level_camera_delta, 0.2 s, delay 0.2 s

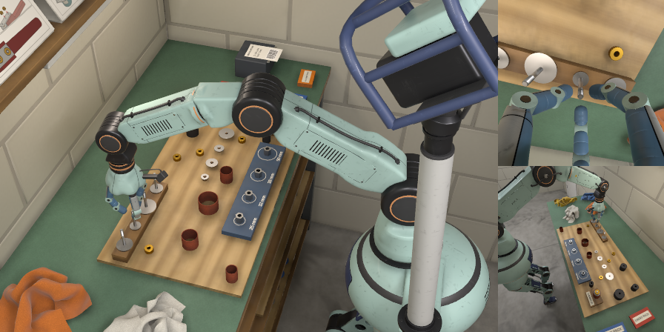R -294 1166 1065, 1 100 0, -52 1 -86, 25, tips 0 -20 147, 18 10 147, -18 10 147. Base. Camera 1268, 0 69 72, 100 0 0

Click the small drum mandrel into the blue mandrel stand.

R500541500500500501501t500500499i500500500m500500500 B500500500
